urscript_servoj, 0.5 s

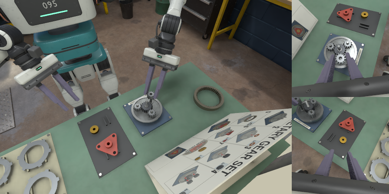R joints 61 30 -53 126 -124 101 44, 448 -56 119, 43 27 -86, 54 -84 0, 40. L joints 85 69 -86 107 -82 58 -18, 514 242 88, 33 -43 -84, -80 -60 0, 32. Torso joints 356. Camera 863 72 591, -55 23 -81, 41 91 -2
servoj([1.0589, 0.5219, -0.9319, 2.2020, -2.1694, 1.7554, 0.7684]) # right
rq_move(175) # right
servoj([1.4852, 1.2005, -1.5063, 1.8645, -1.4399, 1.0103, -0.3093]) # left
rq_move(191) # left
set_torso([0.356])

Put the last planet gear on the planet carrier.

servoj([1.4657, 1.1952, -1.5133, 1.8602, -1.4528, 0.9885, -0.3117]) # left
rq_move(255) # left
